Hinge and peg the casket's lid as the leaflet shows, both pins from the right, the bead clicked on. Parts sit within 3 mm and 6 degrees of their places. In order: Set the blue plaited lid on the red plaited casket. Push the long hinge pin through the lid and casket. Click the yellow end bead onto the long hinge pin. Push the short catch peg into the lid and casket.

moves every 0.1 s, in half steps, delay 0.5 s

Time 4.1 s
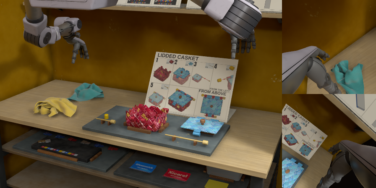C519 R596584617500600500544500590096t515488623i526605624m505606625r484606622l460602603e570537513 L420620746500600500456500410096t515512623i526395624m505394625r484394622l460398603e394570645

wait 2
Rr501490501l500498501
Rr504458494l505476507
Rr505437467l511447495
Rr503451447l512441467
Rr501480455l507464454
Rl501492468
Rr500501493l499502486
Rl500501494
Rr500500499
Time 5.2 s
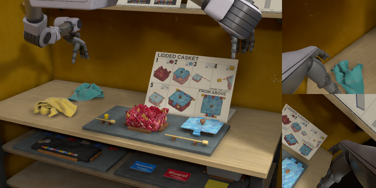C519 R596584617500600500544500590096t515488623i526605624m505606625r489542589l472546596e570537513 L420620746500600500456500410096t515512623i526395624m505394625r484394622l460398603e394570645

Lr501511501l500502501
Lr504542494l505524507
Lr505562467l511553495
Lr503548448l512559467
Lr501520459l507536454
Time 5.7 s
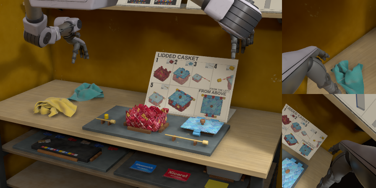C519 R596584617500600500544500590096t515488623i526605624m505606625r489540566l473538561e570537513 L420620746500600500456500410096t515512623i526395624m505394625r484394622l460398603e394570645

Lr500503479l501508468
Lr500500492l499498486
Ll500499494
R493512502500492500500t500503501i500497501m500496500 L508504484502508501500t500496501i500503501m500504500
R483532505500482500500t500507501i499493501m500493500 L519512458506522502500t500493501i499507501m500507500
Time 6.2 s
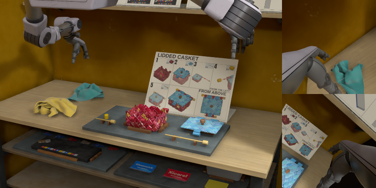C519 R596584617500600500544500590096t515488623i526605624m505606625r489540566l473537560e570537513 L420620746500600500456500410096t515512623i526395624m505394625r489460574l474464575e394570645

R477548504500472500500t500510501i499490501m500490500 L529520432510534502500t500491501i499510501m500510500
R475550506500470500500t500510500i499490500m500490500 L532522422512540502500t500490500i499510500m500510500
R476550508500468500500t500510500i499491500m500490500 L536524417512544502500t500490500i499509500m500511500
R474550508500470500500t500510500i499491500m500490500 L538524418510544502500t500490500i499509500m500511500
R474552508500470500500t500511500i499490500m500489500 L536524417510544502500t500490500i499510500m500511500
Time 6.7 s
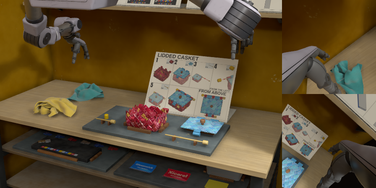C519 R594587617500600500539500592096t515491624i526601626m505602625r489540566l473537560e568542514 L422621743499600502450501414095t515508624i526399626m505398625r489460566l473463560e393572642

R474552508500470500500t500511500i499490500m500489500 L537524416512544502500t500489500i499510500m500510500
R474552508500468500500t500511500i499490500m500489500 L537524416512544502500t500489500i499510500m500510500
R475550506500468500500t500510500i499490500m500489500 L539524416510544502500t500490500i499510500m500510500
R476550508500468500500t500510500i499494500m500495500 L539524416510544502500t500490500i499510500m500511500
R476550508500470500500t500502500i499494500m500495500 L536524417512544502500t500492500m500505500
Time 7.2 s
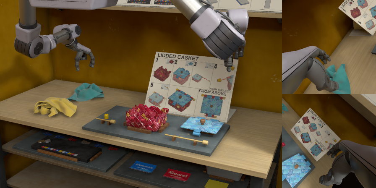C519 R588599619500600500515500599066t515506624i524587626m505587625r489540566l473537560e561553517 L430626724499599512424507435065t515494624i524413626m505414625r489460566l473463560e390577629

R474550508500470500500t500503500m500496500 L536524417512544502500t500497500i500504500m500504500
R475550506500470500500t500502499i500496499m500498499 L536524417510544502500t500497500
R474552508500468500500t501513497i499493498m500494498r500500498l500500498 L536524417510544502500t500496499i500504499m500504499r500500499l500500499
R474552508500468500500t500501500i500500499m500499500r500500501l500500499 L536524417512544502500t500499500i500501500m500501500
R474550508500470500500t500503500i500499500m500498500r500501500 L534524419511544504500
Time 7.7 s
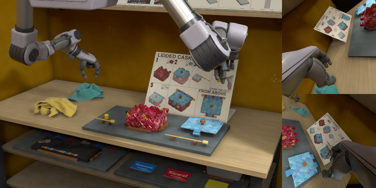C519 R581614621500600500484500599034t515522624i523572626m505572625r489540566l473537560e551565525 L441633701504597524404510474031t515476624i522431626m505431625r489460566l473463560e390582610

R475550506500470500500t499495501i500503501m500502501r500500501l500500501 L536524417511544504500t500501500
R476552508500470500500i500502501 L536526419510542502500m500499500r500500501l500500501
R476558506500470500500t500497501 L536534419510544502500
R478564507500472500500 L531548426509542503500
R483566505500476500500 L526564439509538503500
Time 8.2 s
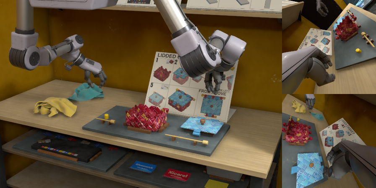C519 R574627623500600500457500590024t515528624i522567625m505567625r489540566l473537559e544572534 L450639680512594531401508514025t515474624i522433626m505433625r489460566l473463559e395583596

R486564503500480500500 L521566452508530503500
R489558502500486500500 L514558467506522502500
R493540502501490498500 L509538480504514501500
R497518501
hold
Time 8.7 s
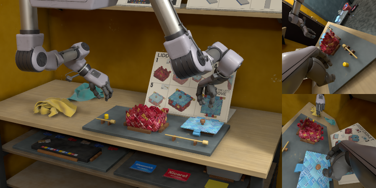C519 R568642624500600500436500577029t515525625i522569626m505568625r489540566l473537559e539576546 L459649661522592534413502549026t515474624i522433626m505433625r489460566l473463560e405582587

hold
R500502500 L497502501
R500512500497502501500 L497512503
R500524500 L496524505498500499500
R499526502 L498526506
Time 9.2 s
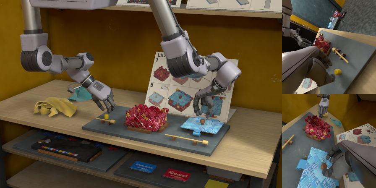C519 R567651625500600501430500572029t515525625i522569626m505568625r489540566l473537559e537577551 L462658656525591534419500559026t515474624i522433626m505433625r489460566l473463560e408582587

R500522500 L499522504
R500518500 L500520500
R501518498 L500518500
L500512500
R500504500
hold
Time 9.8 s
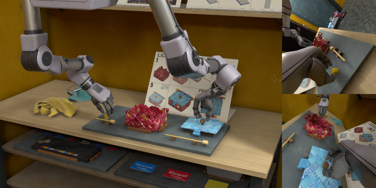C519 R567655625499600499431500572029t515525625i522569626m505568625r489540566l473537559e537577555 L461662657525591534419500559026t515474624i522433626m505433625r489460566l473463560e407583590

hold
Rt500503500i500498500m500499500 Lt500499500i500503499m500502500
Rt500506500i499494500m500495500 Lt500496500i499506499m500505500
Rt500506500 Lm500505500
Rt500505500i499494500m500495500 Lt500497500i500504500m500505500
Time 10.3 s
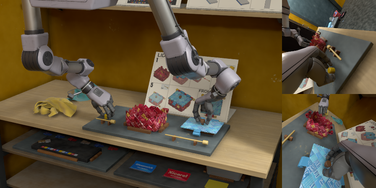C519 R567658625500600499431500572029t515525625i522569626m505568625r489540566l473537559e536577556 L461665657525591534419501559026t515474624i522433626m505433625r489460566l473463560e407583591

Rt500505500i499494500m500495500 Lt500497500i500503500m500505500
Rt499500500i500499500m500495500 Lt500497500i500503500m500505500
Rt500504498i500497498m500499499r500500499l500500499 Lt500501500i500504500m500505500
Rt500506498r500500497l500500498 Lt500499500i500500499m500501499
Rt501508498i500496499m500499499l500500497 Lt500495499m500501499r500500498l500500498
Rm500497500r500500497 Li500499500r500500497
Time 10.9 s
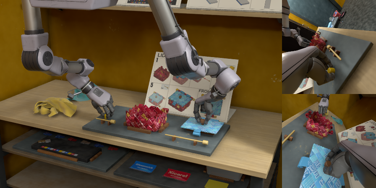C519 R567658625500600499431500572017t515531625i522562626m505563625r489540566l473537559e536577556 L461665657525591534419500559016t515470624i522439625m505439625r489460566l473463560e407583591

Rt501506499m500497499r500501498l500501498 Lt500494499i500502500m500502499r500500497l500500497
Lt500496499m500503499r500500497
Ll500499498
R500496500 L500496500498498499500r500499498
R499478502 L499474502486490497500l500499499
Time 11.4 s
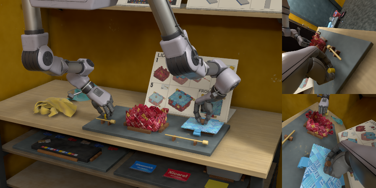C519 R567658625500600499431500572015t515532624i522561625m505562625r489540563l473537557e536577556 L461665657525591534419500559014t515469624i522440625m505441626r489460565l473463558e407583591

R496460501 L501452504473478492500
R484452503 L507446509463470491500
R471454504 L514452509457468489500
R461458509 L522468514455466488500
R456464510 L527484518457466489500
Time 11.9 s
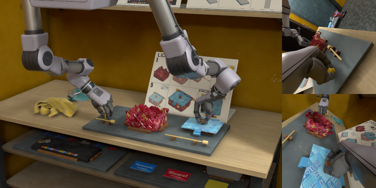C519 R567656625500600500431500572015t515531625i522561626m505562625r489541562l473538556e536577555 L461663657525592531417503556013t515469624i522441625m505441626r489459561l473462556e407583591

R452466510 L532490518457466491500
R452470510 L532490518457466491500
R448474513 L530492517455466488500
R445480512 L530492517457466489500
R442488513 L530492517457466489500
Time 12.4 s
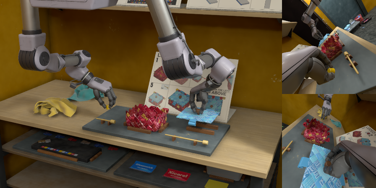C519 R559645626500600500431500572015t515531625i522561626m505562625r489541562l473538556e532579548 L465653659528596504407526525013t515469624i522441625m505441626r489459561l473461555e404583597

R444496514 L531492515457464489500
R441500515 L528492517457464489500
R441502515 L529494515457466489500
R441504515 L529494515457466489500
R443504516 L531494515455464488500
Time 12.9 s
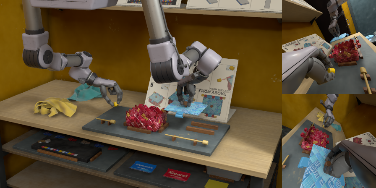C519 R547639629500600500431500572015t515531625i522561626m505562625r489541562l473538556e523581547 L473651662538590480408536488013t515469624i522441625m505441626r489459561l473461555e405583604

R443502516 L529494515457466491500
R441502515 L531494513457466491500
R446502514 L529494513459466489500
R455502512 L530494511457464489500
R472502507 L530494511457464489500
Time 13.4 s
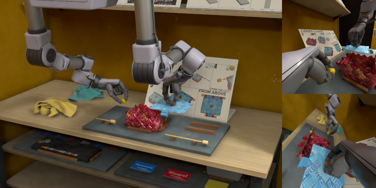C519 R531640633500600500431500572015t515531625i522561626m505562625r489541562l473538556e506583552 L482648666558572461423531444013t515469624i521441625m505441626r489459561l473461555e407583609

L528496510461468490500
L519498507474480495500
L508498503490492498500
hold
hold
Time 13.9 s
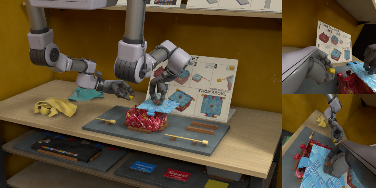C519 R519640636500600500431500572015t515531625i522561626m505562625r489541562l473538556e493582556 L490646669576549458448509415013t515469624i521441625m505441626r489459561l473461555e411583608

B500501500
B496509500
B491521500
B487529500
Lt501496499m500502499 B488526500
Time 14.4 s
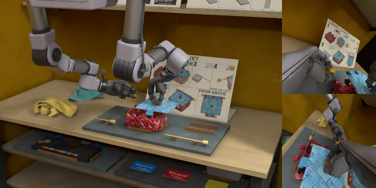C519 R518640636500600499431500572015t515531625i522561626m505562625r489541562l473538556e493582556 L493645670581542460456500410013t515469624i522441625m505441626r489459561l473461555e412583607

B493514500
hold
hold
L502500501
hold
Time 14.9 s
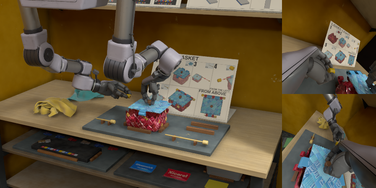C519 R507640636499600499431500572015t515531625i522561626m505562625r489541562l473538556e482582556 L481645671581543460456500410013t515469624i522441625m505441626r489459561l473461555e402583607

hold
hold
hold
R498508499499500502500
R496518499
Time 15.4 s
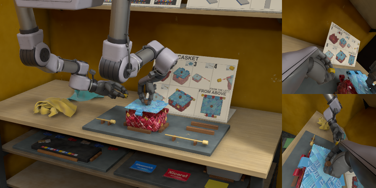C519 R507640636500600499431500572015t515531625i522561626m505562625r489541562l473538556e481582556 L481645671581542460456500410013t516469624i522441625m505441625r489459561l473461555e401583607

R498522499
R498520499
R500518500
R500514500
R500508500
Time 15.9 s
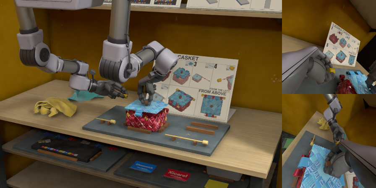C519 R507641636499600499431500572015t515531625i522561626m505562625r489541562l473538556e481582556 L481645671581542460456500410013t516469624i522441625m505441625r489459561l473461555e401583607

hold
hold
hold
Rt501503500i500498500m500499500
Rt501500500i500499500m500499500
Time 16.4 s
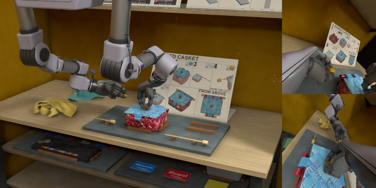C519 R507646636499600499431500572015t515531625i522561626m505562625r489541562l473538556e482583556 L481645671581542460456500410013t516469624i522441625m505441625r489459561l473461555e401583607

Rt500499500i500501500m500501500
hold
Rt500499500i500501500m500502500
Ri500502500m500502500
Rt500496500i500505500m500505500
Rt500495500i501506500m500505500r500499502l500499502
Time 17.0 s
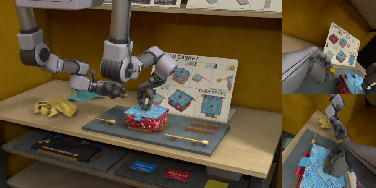C519 R507646636499600499431500572017t515530625i522562626m505562625r489541562l473538556e482583556 L481645671581542460456500410013t516469624i522441625m505441625r489459561l473461555e401583607

Rr500499503l500499503
Rr500499503
Rr500500502l500500502
hold
R503486499499502502500r500500501
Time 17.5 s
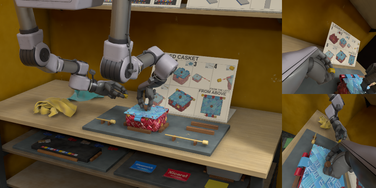C519 R507646636499600499431500572026t515526625i522567626m505568625r489541562l473538556e482583556 L481645671581542460456500410013t516469624i522441625m505441625r489459561l473461555e401583607

R505462498
R525460479498514506500
R556482450497530514500
R585508424497544520500
R597518414496550522500
R594522417497552525500
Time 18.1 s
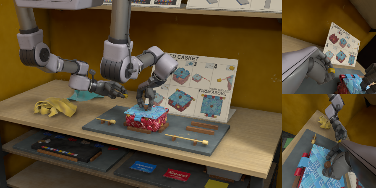C519 R507645636498600499431500573030t515524625i522569626m505569625r489540565l473538559e482583556 L481645671581542460456500410013t516469624i522441625m505441625r489459561l473461555e401583607

R594526417497552525500 Lt499496499m500501500
R594526417496552522500
R595526415496552522500
R592524416498552523500
R592524416498552523500
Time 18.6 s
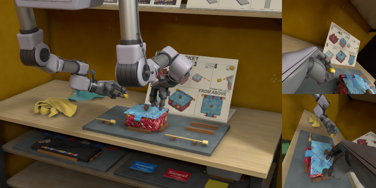C519 R521642623486599499454495588030t515524625i522569626m505569625r489540566l473538559e499582537 L482645670581542460456500410013t516469624i522441625m505441625r489459561l473461555e401583607

R589528419497550520500
R583534424497550520500
R565534438498544518500
R546532455496536516500
R528524474498524510500
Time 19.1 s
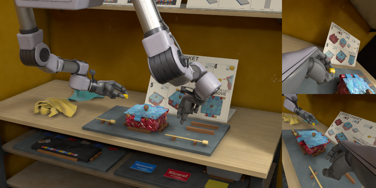C519 R544648602466594507500493600030t515524625i522569626m505569625r489540566l473538559e523569514 L481645671581542460456500410013t515469624i522441625m505440626r489459561l473461555e401583607

R512512490499510504500
hold
R499500502500500500500
hold
Lt501497500m500503499
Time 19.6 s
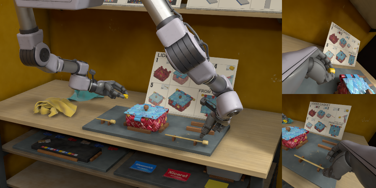C519 R564656585455587521542500591030t515524625i522569626m505569625r489540566l473538559e534561510 L481645671581542460456500410013t515469624i522441625m505440626r489459561l473461555e401583607

R500508500
R499522502
R499532504
R499532502
R500522500
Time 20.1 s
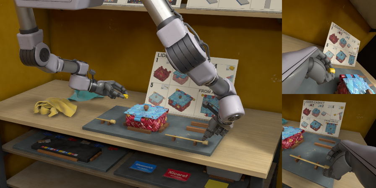C519 R565657584455586522545500590030t515524625i522569626m505569625r489540566l473538559e534561511 L481645671581542460456500410013t515469624i522441625m505441626r489459561l473461555e401583607

hold
hold
hold
Rt500506500i500495500m500496500
R500502500t500507500i499493500m500495500
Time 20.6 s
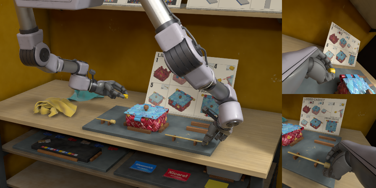C519 R564664585455586522544500590030t515524625i522569626m505569625r489540566l473538559e533565516 L481645671581542460456500410013t515470625i521441625m505441626r489459561l473461555e401583607

Rt500507500i499493500m500495500
R500500500t500506500i499493500m500495500
Rt500506499i499493499m500495500
Rt500501499i500498499m500495500
Rm500495500
Rt500504499i500496499m500499499
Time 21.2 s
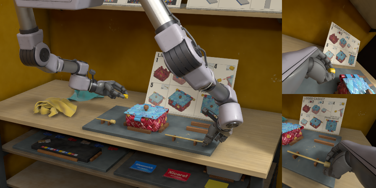C519 R564664585455587522544500590019t515530625i522563626m505565625r489540566l473538559e533565517 L481645671581542460456500410013t515470625i521441625m505441626r489459561l473461555e401583607

Rt501509498i500494499m500499499r500500499l500500499
Rt501514496i499493498m500497498r500500497l500500497 Lt500495499m500501500
R500490500t501513497
R500472500t501511497m500496498r500500497l500500498
R500468500i499492498r500500497l500500498
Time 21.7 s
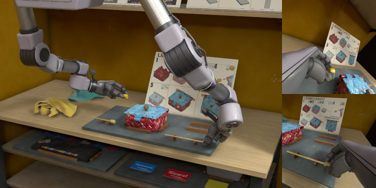C519 R564664585455586522544500590014t515531625i522560626m505559626r489540566l473538559e533565517 L481645671581542460456500410013t515470625i521441625m505441626r489459561l473461555e401583607

R500480500l500500498
Rr500500497l500500498
hold
Rr500501497l500501498
R504492512
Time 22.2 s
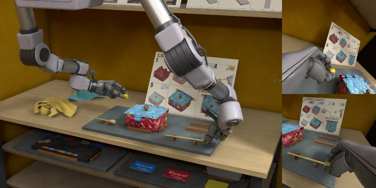C519 R564662585455587522545500590011t515533625i522560626m505559625r489540563l473538556e533564514 L481645671581542460456500410013t515469625i522441625m505441626r489459561l473461555e401583607

R513482534501500503500
R524478562501502503500r500501499l500501499
R533482586503502503500 Lt501496499m500503499
R536488600502504505500
R538490607502504505500t502511497r500501499l500501499
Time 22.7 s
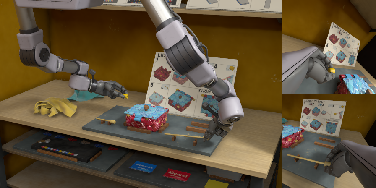C519 R564659585455587522544500590011t515533625i521559626m505559625r489540558l473538553e533562512 L481645671581542460456500410013t515469625i522441625m505441626r489459561l473461555e401583607

R536492607502504505500
R531492603502504505500
R512494585
R485500554
R472506526500500500500
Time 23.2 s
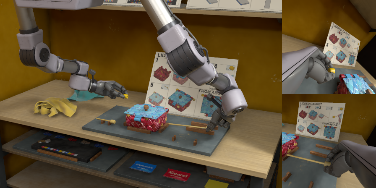C519 R570655601453585524546500589011t515533625i521559626m505559625r488542557l472539552e535567524 L481645670581542460456500410013t516469625i522441625m505441626r489459561l473461555e401583607

R481504510
hold
hold
hold
R497500501
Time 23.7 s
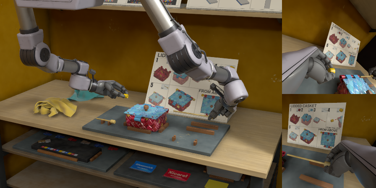C519 R574653625450583526548501588011t515533625i521559626m505559625r488543556l472540551e535572545 L482645671581542460456500410013t516469625i522441625m505441626r489459561l473461555e401583607

R496500501
R493500502500502500500
R492502504
R492502504
R494500504
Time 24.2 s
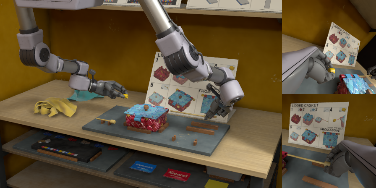C519 R572654626450582527548500588011t515533625i521559626m505559625r488543556l472540551e534572545 L481645671581542460456500410013t516469625i522441625m505441626r489459561l473461555e401583607

R495500502 Lt499496499m500502499
R495500502
R495500502
R492500504
hold
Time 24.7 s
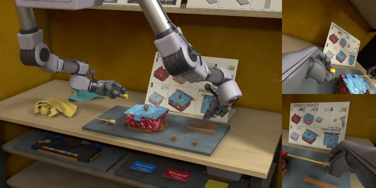C519 R571654627450582527549500587011t515533625i521559626m505559625r488543556l472540551e533573544 L481645671581542460456500410013t516469625i522441625m505441626r489459561l473461555e401583607

R495500502
hold
hold
hold
R481498510t502510497m500497499
